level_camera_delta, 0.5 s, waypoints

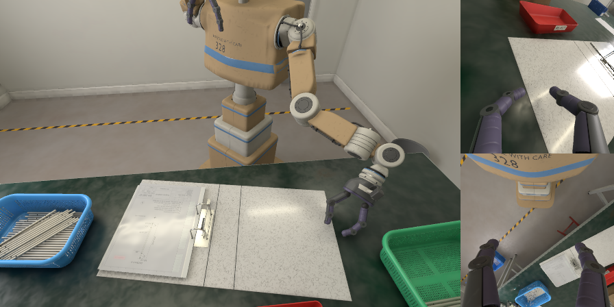R -91 217 876, 0 100 0, 77 0 -64, 126, tips 0 -74 146, 0 74 147. L 294 603 335, -56 64 -53, -82 -38 42, 40, tips 0 29 146, 0 -28 147. Camera 643, -1 69 73, 100 2 0

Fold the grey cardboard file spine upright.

R500500500500500500500 L494518499500500500501i500500500
